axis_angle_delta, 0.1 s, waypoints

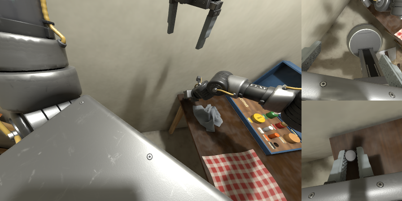R 599 75 39, 38 33 -87, 64 -76 -1, 20. L 440 150 452, 0 0 -100, -34 -94 0, 110. Head 35 55. Camera 109 42 588, 47 33 -82, 57 -82 0

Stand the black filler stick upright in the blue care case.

right position: 0.0 0.0 0.1; rotation: -0.52 -0.60 -0.61 0.7; gripper: 1.5
left position: 0.0 0.0 0.0; rotation: 0.04 -0.02 1.00 0.1
head: 0.0 -0.2
